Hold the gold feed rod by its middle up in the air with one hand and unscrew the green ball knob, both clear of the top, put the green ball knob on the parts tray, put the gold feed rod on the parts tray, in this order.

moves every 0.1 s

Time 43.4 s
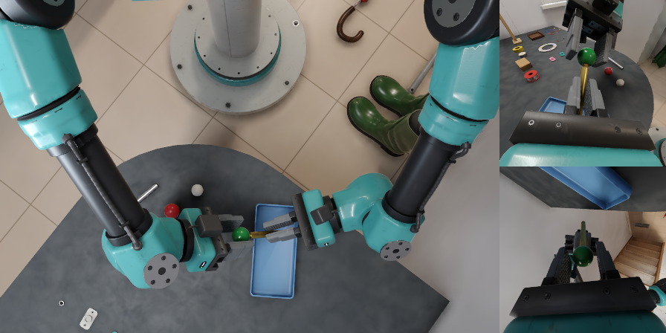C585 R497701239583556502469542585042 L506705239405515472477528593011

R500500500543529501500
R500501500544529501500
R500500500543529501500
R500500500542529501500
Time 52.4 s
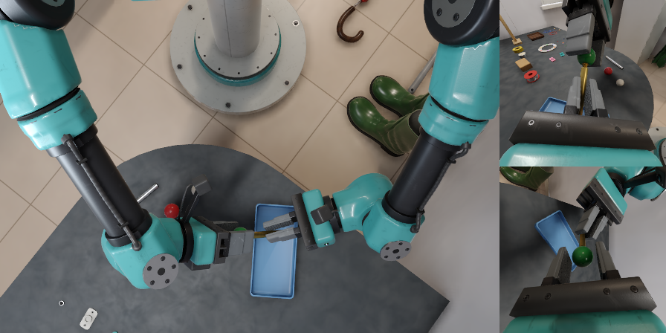C585 R497701239583556502553423463042 L506705239405514473477528593011

R500500500544529501500
R500500500543529501500
R501500500544529502500
R501500500544530501500
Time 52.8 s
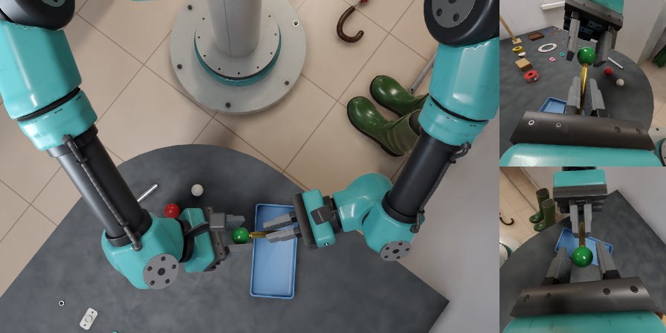C585 R497701239583556503524469408042 L506705239405514473477528593011

R500500500544530501500
R499500501544529501500
R500500500544529501500
R501501500544530502500
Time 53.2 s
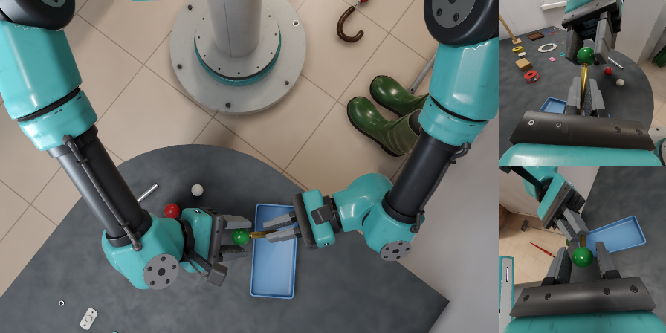C585 R497701239583556503481534408042 L506705239405514473477528593011

R501500500543530502500
R500500500543529501500
R500500500544530501500
R500500500544530501500
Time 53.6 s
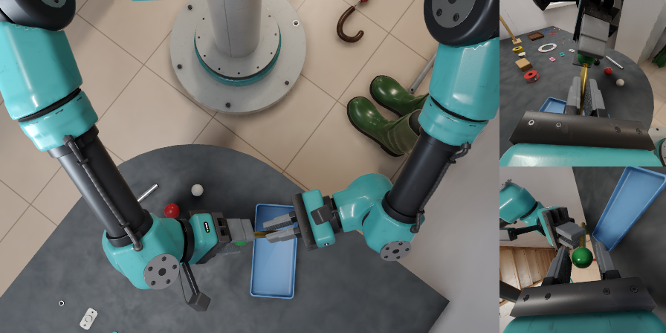C585 R497702239583556503449578464042 L506705239405514473477528593011

R500500500537525501500
R500501500522514501500
hold
hold
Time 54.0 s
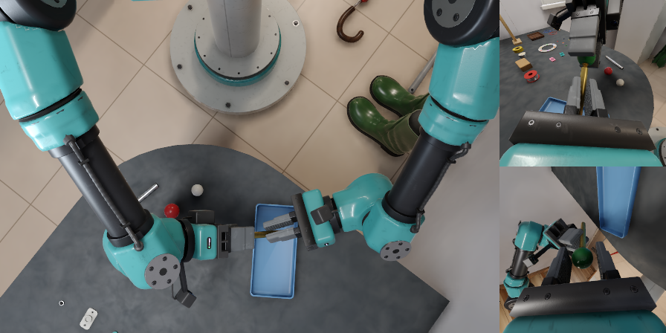C585 R497702239583556503444583506042 L506705239405514473477528593011

R500500500500500500482
hold
hold
hold
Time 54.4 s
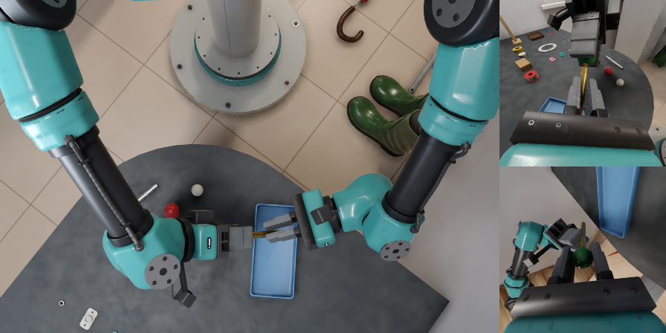C585 R497702239583556503444583506031 L506705239405515473477528593011

hold
hold
hold
R500500500499500500490
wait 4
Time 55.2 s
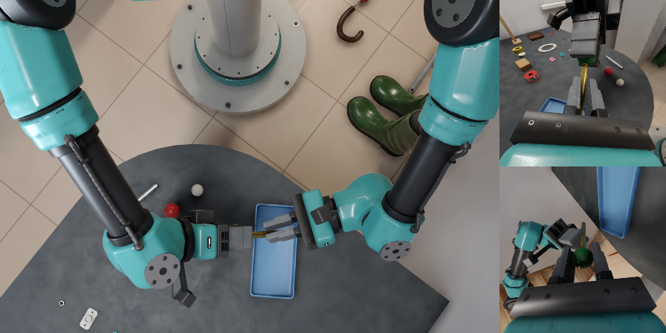C585 R497702239583556503444583505030 L506705239405515473477528593011

R500500500482488499500
R500499500464476499500
R500499500457471499500
R500500500456470499500
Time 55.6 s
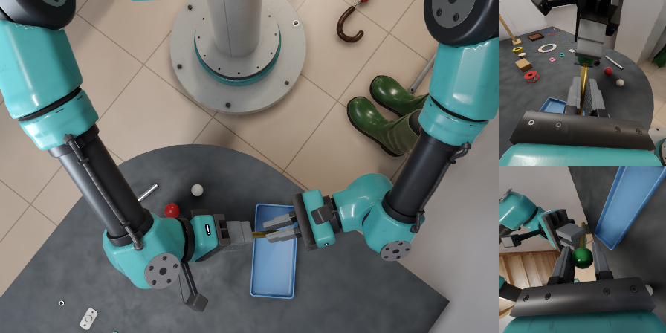C585 R497702239583556503451575455030 L506705239405514473477528593011

R499500500456471499500
R499500500456471498500
R499500500457471499500
R500500500456471499500
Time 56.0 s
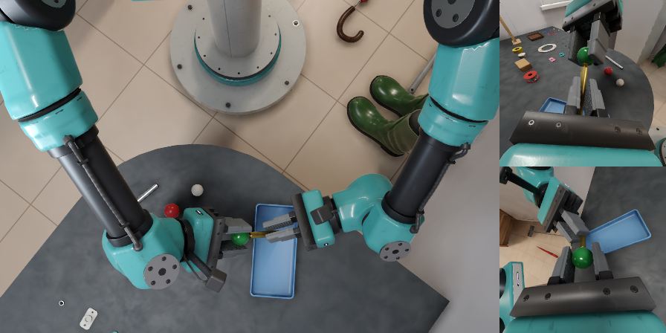C585 R497702239583556503485527405030 L506705239405514473478529593011

R500499500455471499500
R500500499455471499500
R499500499456471499500
R499500499456471498500
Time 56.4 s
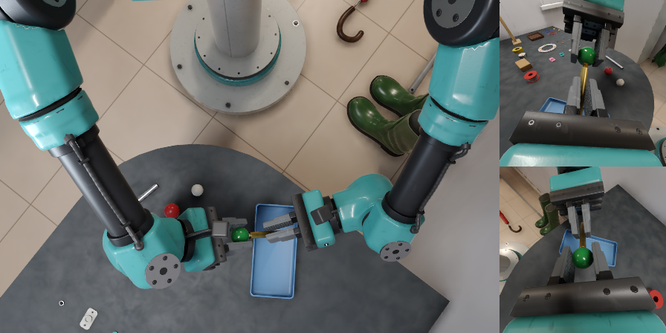C585 R497702239583556503528463411030 L506705239405515473478529593011

R499499500456471498500
R500499500456471498500
R500499499455470498500
R500499499456471498500
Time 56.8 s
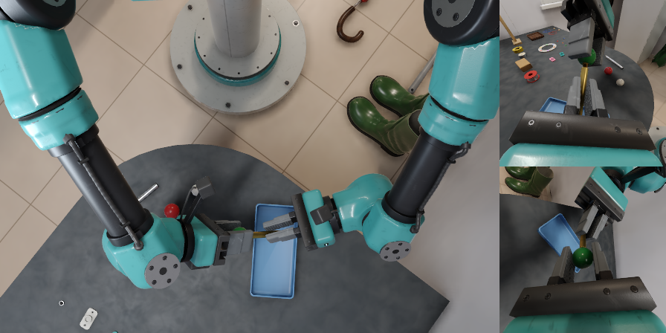C585 R497702239582556503555421472030 L506705239405515473478529593011

R499499500456471498500
R499499500456471498500
R499499500457470498500
R499499500457470498500
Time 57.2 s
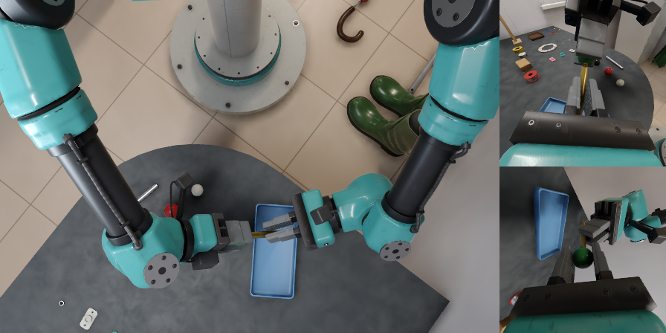C585 R497702239583556503548427548030 L506705239405515472477528593011

R500499500456470498500
R499499500456470499500
R499499500456471499500
R499500500456470498500
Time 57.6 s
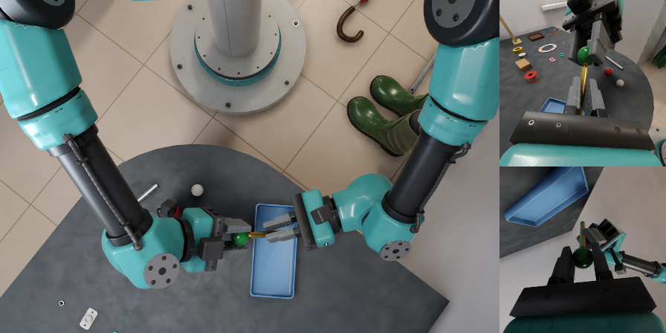C585 R497701239583556503513476596030 L506705239405514473477528593011

R499500500456470498500
R499499500456471499500
R499499500456471499500
R499499500455470499500
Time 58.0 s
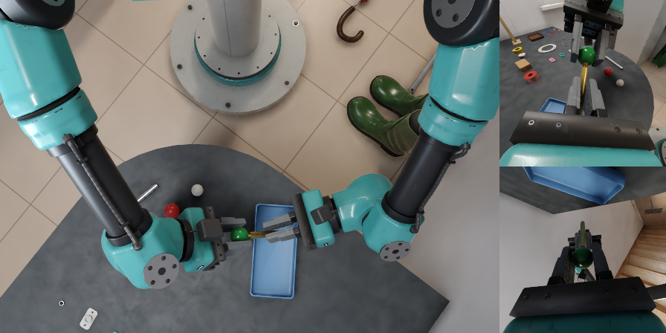C585 R497701239583556503469541586030 L506705239405514473478529593011

R499499499456471498500
R499499500468479499500
R499499500485491499500
hold
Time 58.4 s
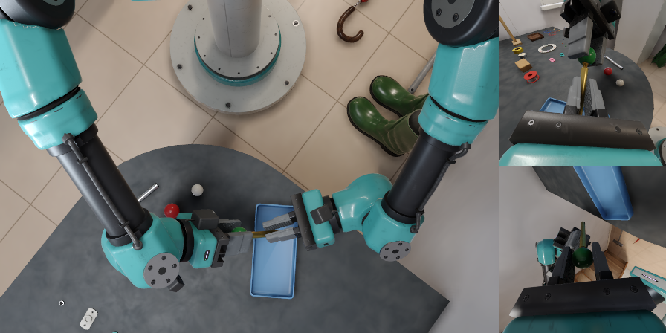C585 R496701239583556503449572547030 L506705239405514473478529593011

hold
R499499499500500500512
hold
hold
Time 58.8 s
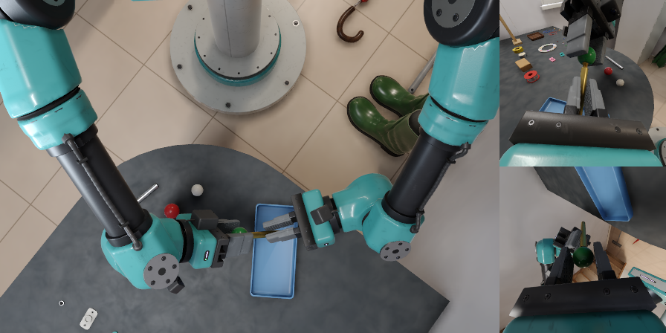C585 R496701239582556503449573546040 L506705239405514473477528593011

hold
hold
R501500500512508500500
R501500500529520500500
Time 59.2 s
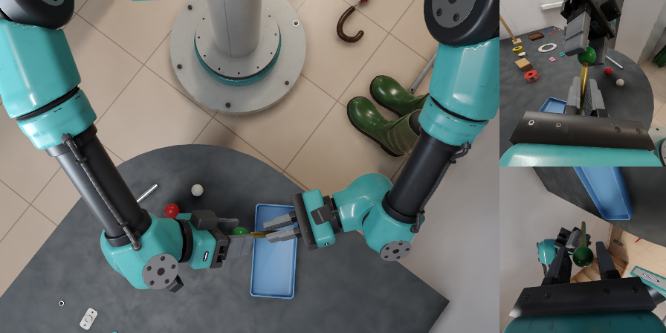C585 R496701239583556503451569553042 L506705239405515472477528593011

R500501500539527501500
R500500500542529501500
R500500500543529501500
R500500500543528501500
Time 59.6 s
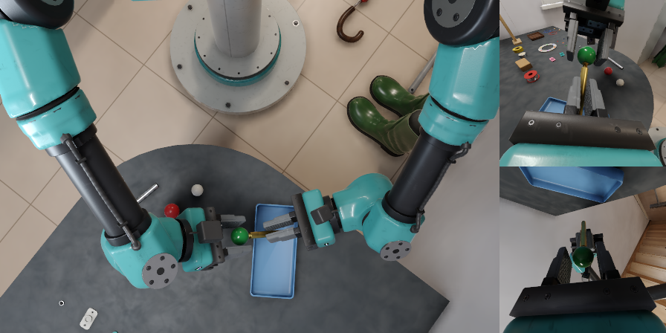C585 R496701239583556502484520597042 L506705239405514473477528593011

R500500500543529501500
R500500500543529501500
R500500500543529501500
R500500500543529502500
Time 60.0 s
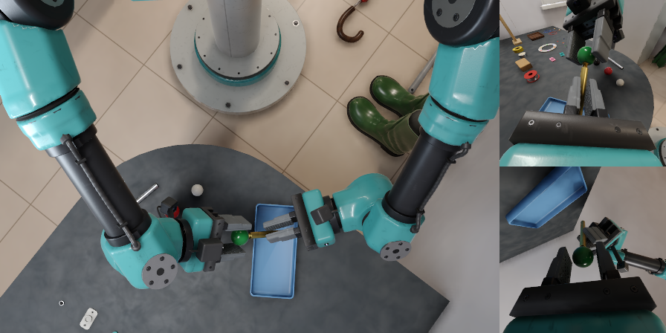C585 R496701239583556502526458587042 L506705239405514473477528593011

R500500500543529501500
R500500500542529501500
R500500500543529501500
R501500500543529501500
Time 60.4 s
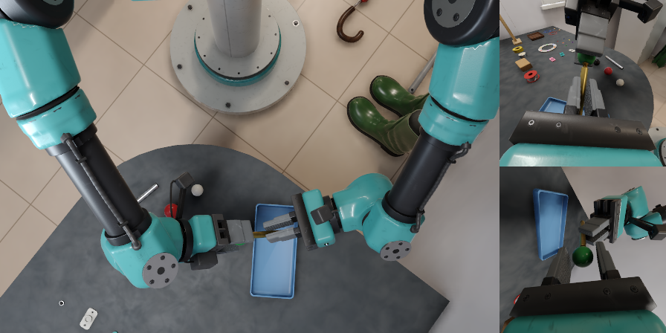C585 R496701239583556502554420527042 L506705239405514473477528593011

R500501500543529501500
R500500500543529501500
R500500500543529501500
R500500500544529501500
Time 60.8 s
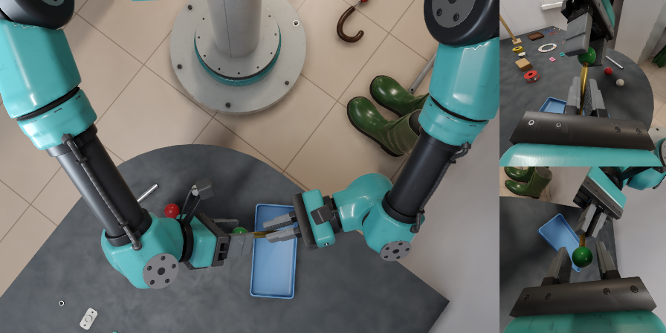C585 R496701239583556502550429450042 L506705239405514473477528593011

R500500500543529501500
R500500499543529501500
R501500500542529501500
R500500500543529501500
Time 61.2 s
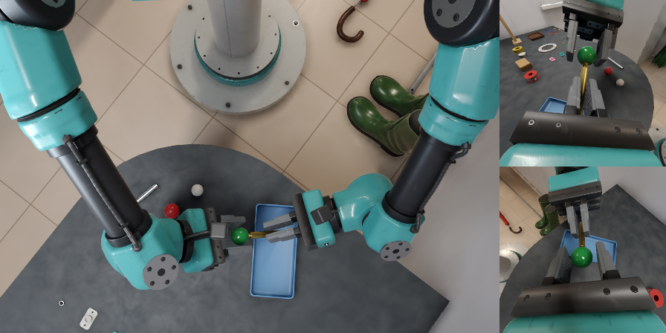C585 R497702239583556502517479404042 L506705239405514473477528593011

R500499500543529501500
R500500499543529501500
R500500500543529501500
R500501500543529501500
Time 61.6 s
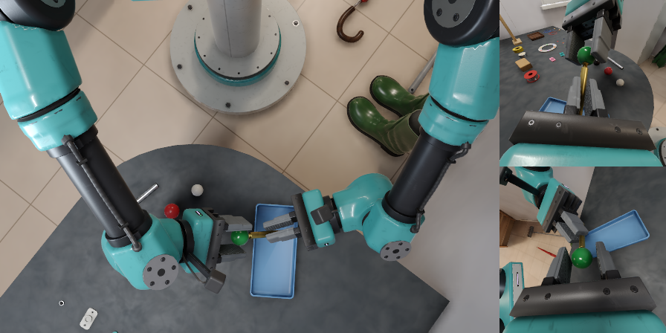C585 R497701239583556503475542413042 L506705239405514473477528593011

R500500500543529502500
R500500500543529502500
R500499500543529501500
R500500500542529501500
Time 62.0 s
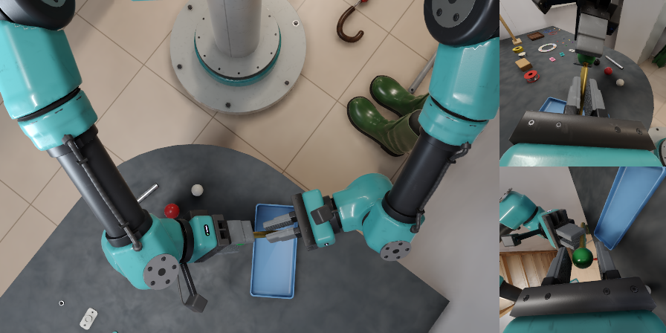C585 R497701239583556503447580472042 L506705239405514473477528593011

R500500500532522501500
hold
R500500500503502500500
R500500500500500500482
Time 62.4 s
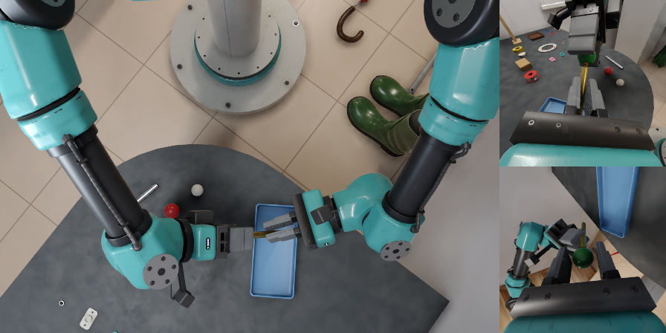C585 R497701239583556502444583507042 L506705239405514473477528593011

hold
hold
hold
hold
hold
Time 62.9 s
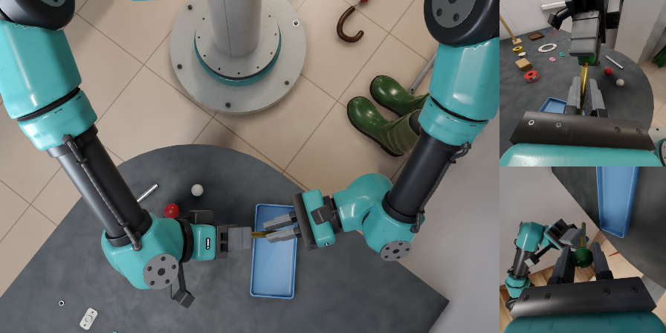C585 R497701239583556502444583507031 L506705239405514472477528593011

R500500500482487500500
R500500500463475499490
R500500500456471499500
R500500500455470499500
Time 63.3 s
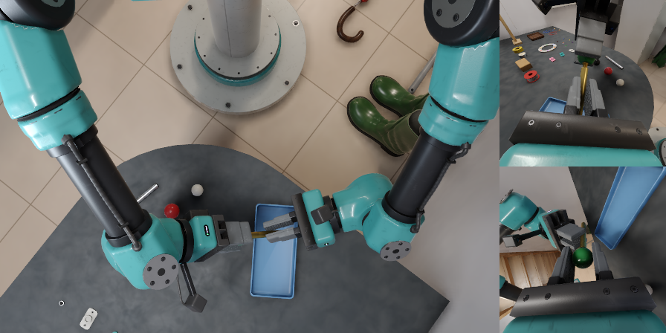C585 R497701239583556503451575455030 L506705239405514473477528593011

R500500499456470499500
R500500499456470499500
R500500500455471499500
R500501500455471499500
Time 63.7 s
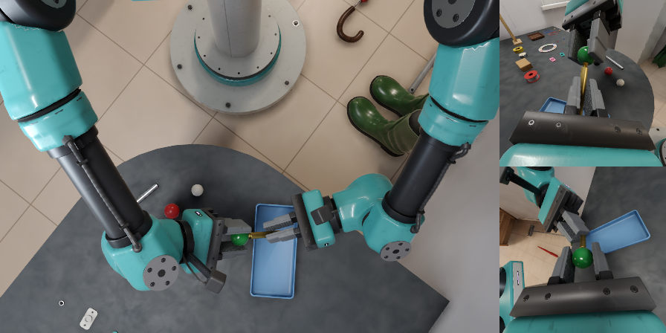C585 R497701239583556503486527405030 L506705239405514473477529593011

R499501499455471499500
R499500499455471499500
R500500499455471498500
R500500499455471498500
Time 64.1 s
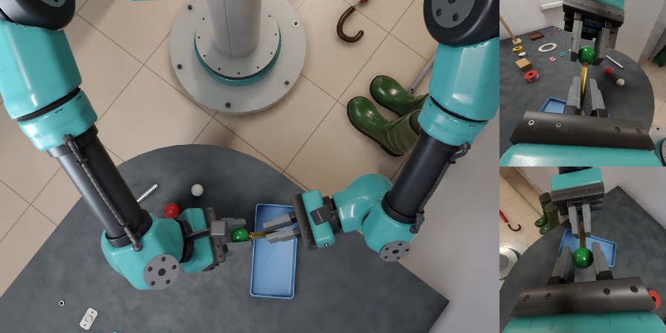C585 R496701239583556503530462412030 L506705239405515472477529593011

R500500499455471498500
R500499499455471498500
R500499499455471498500
R500499499455470498500
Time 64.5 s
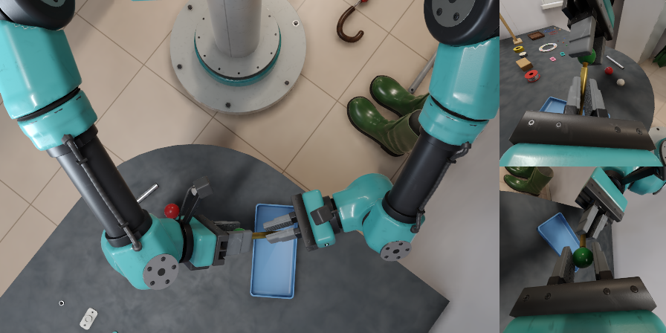C585 R496701239583556503555420475030 L506705239405515472477528593011

R500500499456470499500
R499500499456471499500
R499499500456471498500
R500499500455470498500
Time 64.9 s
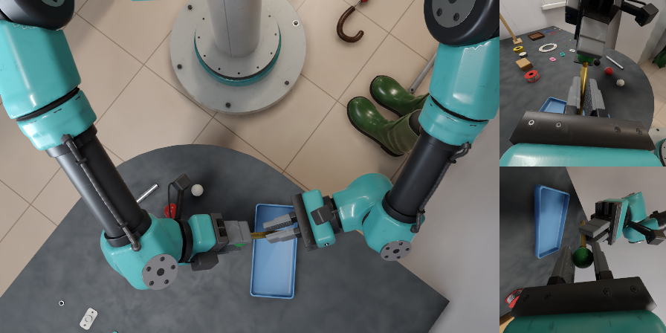C585 R496701239583556503547428552030 L506705239405514472477528593011

R500500499455470499500
R500500499455470499500
R500499500456470499500
R500499500456471499500
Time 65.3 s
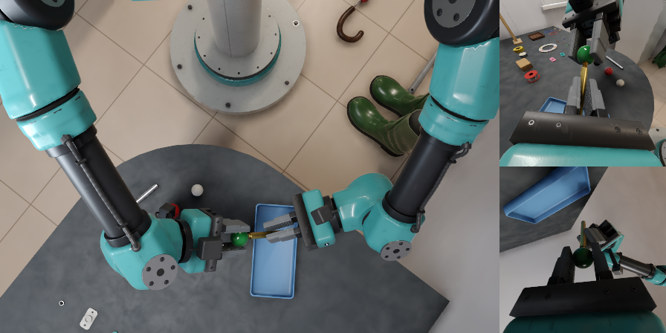C585 R496701239583556503509481598030 L506705239405514472477528593011

R500499500456471498500
R500500500456470498500
R500500499456470499500
R500500500458472499500
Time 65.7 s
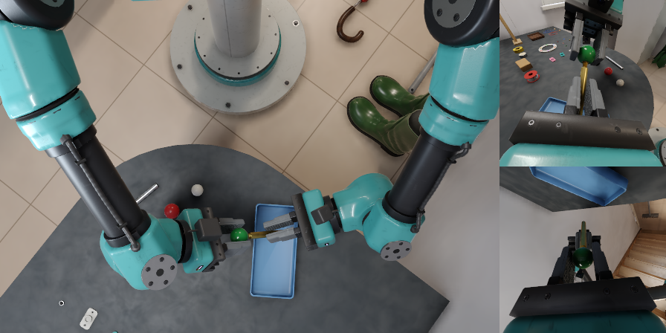C585 R496701239583556503466545583030 L506705239405514472477528593011

R500499500475483499500
R500499500491494500500
R500500500
hold
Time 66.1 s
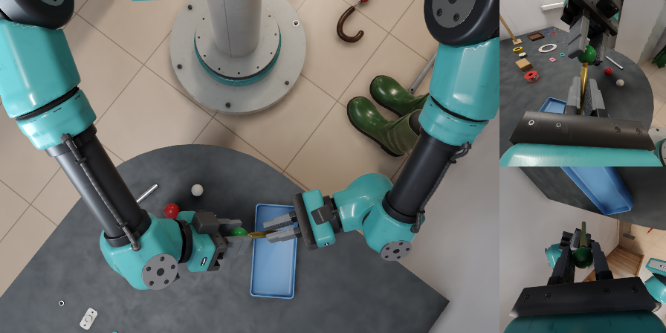C585 R496701239583556503455562564030 L506705239405514472477528593011

R500500499 L501500500
R498498495499500501500 L507500501501499499500
R497497491498499503500 L514500501502497499500
R502502487495497508500 L520500501506492499500
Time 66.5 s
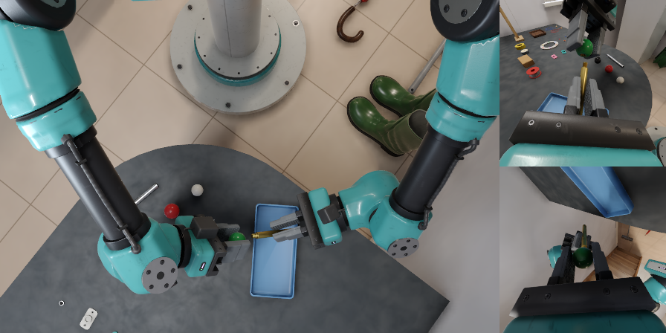C585 R495701236581559502453562562030 L510705240406516469474526593011

R508508484492496513500 L523501501509488498500
R511510485490495515500 L523501501511486497500
R510510487490495515500 L521501500512486496500
R510510488490496515500 L519501500511486496500
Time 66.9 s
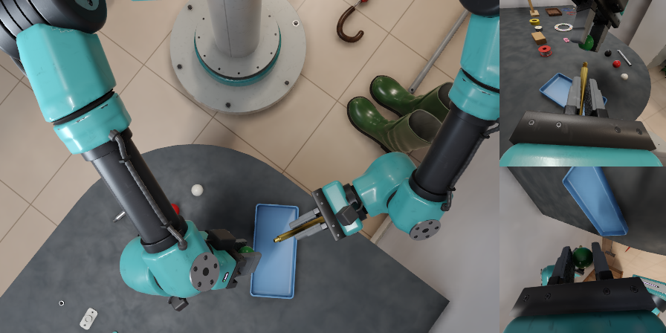C585 R499705230566575498435558549030 L520706240415527454456512589011

R509511489489496516500 L518501500511486497500
R509511490489495516500 L518502501511486497500
R509510491490495516500 L518501501511485497500
R508511490490495516500 L518502501512485496500
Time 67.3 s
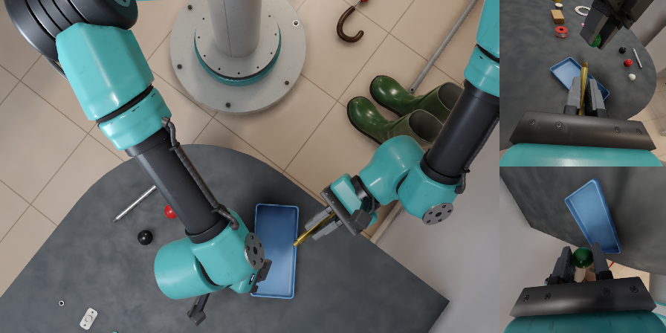C585 R503709225547588490420547536030 L528707240428539442438500578011

R508510491489495516500 L518501501511486496500
R508510491489495516500 L518501501511486497500
R508511491490495516500 L519501501511485497500
R507512491490495515500 L519502501511486496500
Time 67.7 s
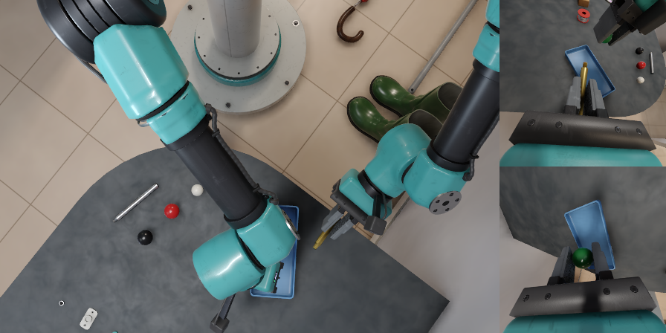C585 R506713221527594480408532523030 L536707240443552436422492562011

R507512491489495515500 L521501502511486496500
R507514491489495516500 L521502503511486497500
R507515491490495516500 L520501503510488497500
R506516492490495515500 L515501501507492498500
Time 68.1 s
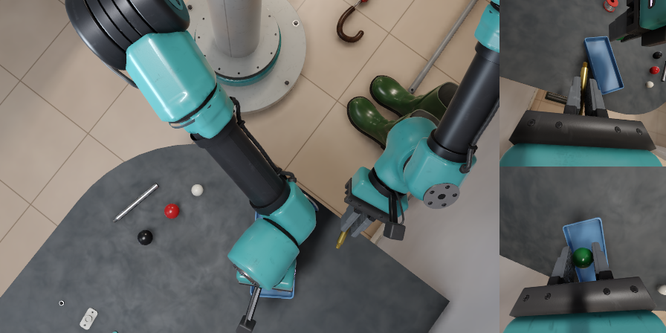C585 R509719217507594467401512512030 L545708241458564436412487545011

R505517494491496513500 L509500500503495499500
R504514496493497510500 L504500500501498499500
R502511498495498506500
hold
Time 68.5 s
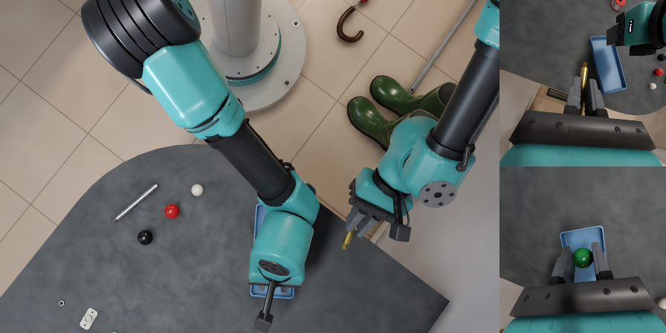C585 R510725216497591458400500508030 L546708241460565436410487542011

hold
R500500500
hold
R500501500
R500506497
R500513494
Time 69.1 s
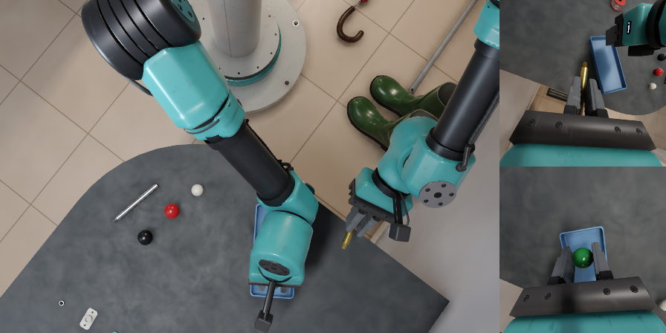C585 R510726215497591458400500508030 L546708241460565436410487542011

R499521494
R499524495
R500521497
R501514499
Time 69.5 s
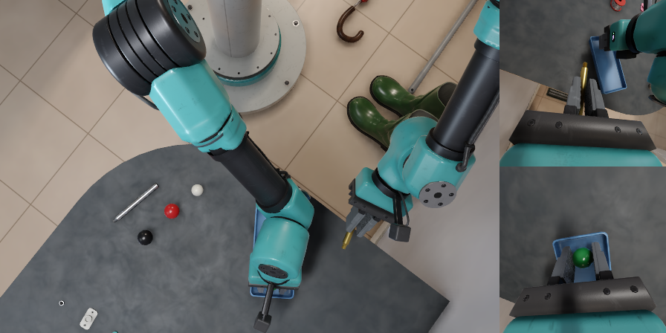C585 R510735213497591458400500508030 L546708241460565436410487542011

R500508500
R500504500500500501510
R500501500
hold
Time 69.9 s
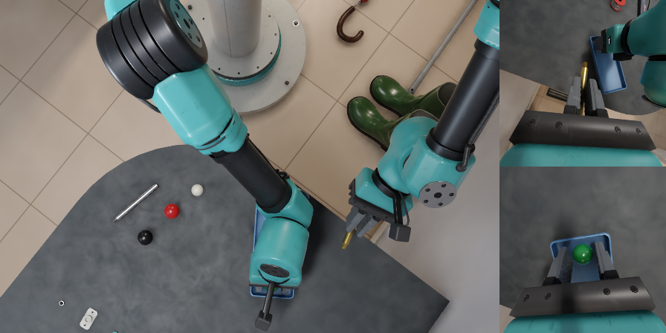C585 R510737213496591458400500508040 L546708241460565436410487542011

hold
hold
hold
R498490500500499499500
R495480502 L499500500501499500500
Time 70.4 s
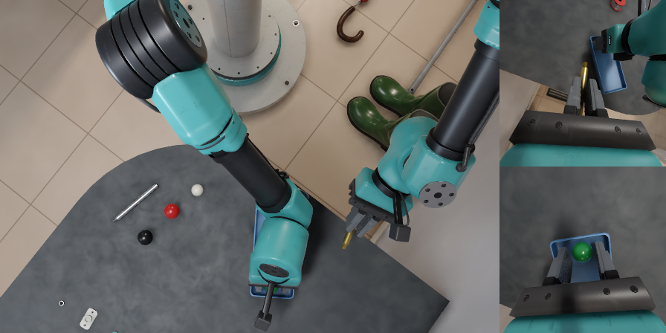C585 R510736213497591458400500507040 L546708241460565436410487542011

R487470506 L492501498501498499500
R479464511 L484503495501496499500
R471464516 L473506490501492497500
R466470519 L465509487502488496500
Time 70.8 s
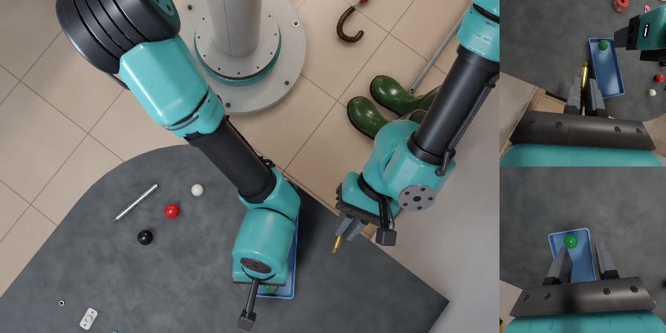C585 R502721217498591458400501507040 L540710239466567434407489536011

R461476520 L462510486502486495500
R459479521 L465510487501484495500
R458482522 L467511488499484496500
R457485523 L468513488498484496500
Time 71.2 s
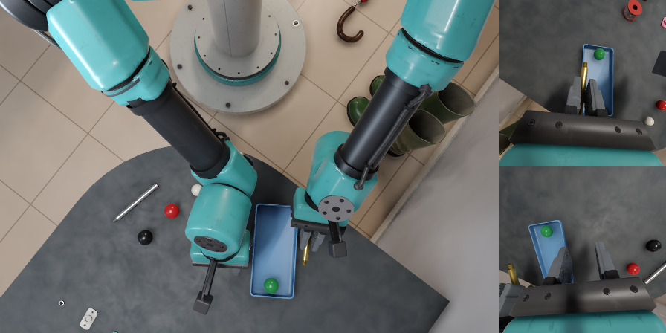C585 R484711227498591458400500507040 L524714233486570430401494514011

R457487523 L470517488499484496500
R457488523 L473521490500486496500
R459490522 L481520494500490497500
R462492521 L492515497500494498500
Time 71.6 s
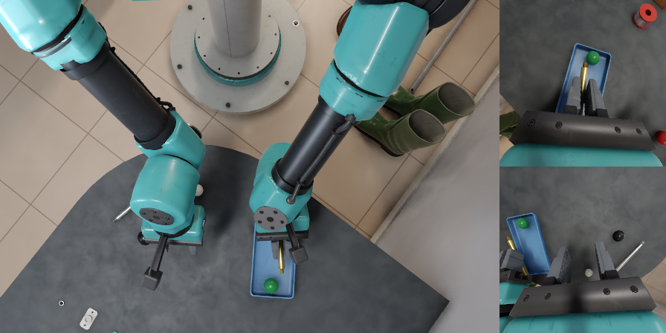C585 R466706236498591458400501507040 L513723229504569428400500494011

R471494516 L498508499
R482497509
R492499504
hold
